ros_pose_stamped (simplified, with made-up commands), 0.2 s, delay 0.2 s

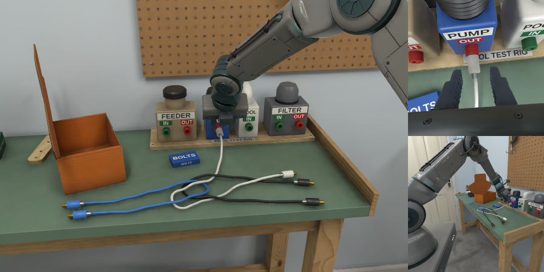R 574 485 907, 54 19 -82, 35 -94 1, 36. Camera -285 277 1333, 85 26 -46, 28 -96 -1
pose: {position: {x: 0.5744, y: 0.4850, z: 0.9066}, orientation: {x: -0.938, y: -0.169, z: -0.298, w: 0.050}}
gripper: {position: 0.0358}

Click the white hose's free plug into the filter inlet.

pose: {position: {x: 0.5459, y: 0.4584, z: 0.9271}, orientation: {x: -0.953, y: -0.032, z: -0.302, w: 0.008}}
